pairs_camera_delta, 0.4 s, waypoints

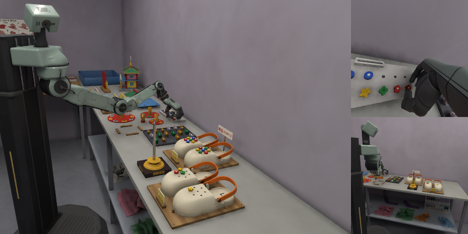R -9 15 1933, -4 94 33, 98 10 -17, 13, tips 22 34 129, 23 79 131, 8 52 89, -14 48 79. Base. Camera 667, 4 -94 -33

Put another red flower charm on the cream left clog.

position x=+0 y=+6 z=+2 grip=-6 thumb thumb_x=+0 thumb_y=+5 thumb_z=+0 index index_x=+1 index_y=-6 index_z=+0 middle middle_x=+0 middle_y=+0 middle_z=+0 ring ring_x=+0 ring_y=+0 ring_z=+0 | base forward=+0 left=+0 turn_left=+0.0
